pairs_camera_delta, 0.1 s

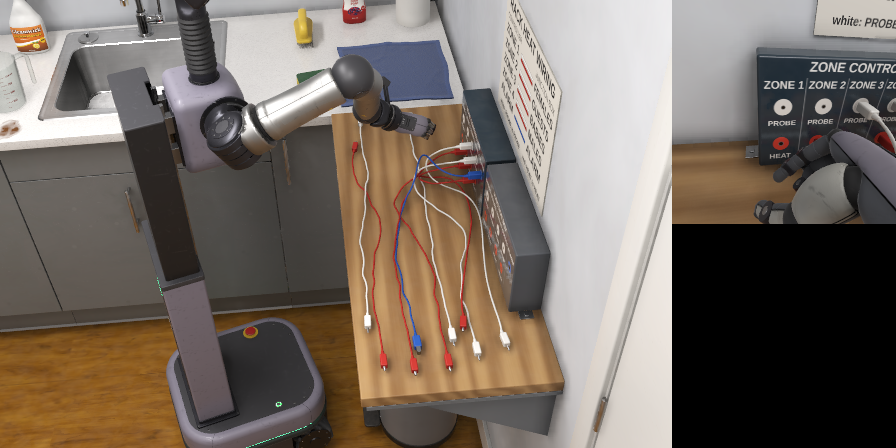R 227 -248 2103, 36 8 93, 89 27 -37, 11, tips 12 22 104, 13 57 105, 5 36 62, -8 34 55. Base. Camera 1328, -5 -73 -68

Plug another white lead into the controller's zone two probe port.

position x=-14 y=-9 z=+19 rotation rx=-0.6 ry=-11.4 rz=-9.8 thumb thumb_x=+0 thumb_y=+0 thumb_z=+0 index index_x=+0 index_y=-1 index_z=+0 middle middle_x=-1 middle_y=+0 middle_z=+0 ring ring_x=+0 ring_y=+0 ring_z=-1 | base forward=+0 left=+0 turn_left=+0.0
